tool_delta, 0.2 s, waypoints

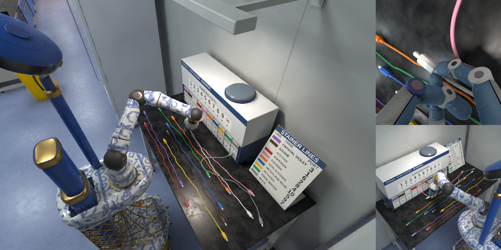R -25 999 989, -17 87 47, 31 50 -81, 14, tips 0 28 100, 9 1 144, -9 1 144. Base. Camera 1892, -2 70 71, 100 3 0

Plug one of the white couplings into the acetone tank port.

R501480494500507514486t500500500i486499493m514499493 B500500500
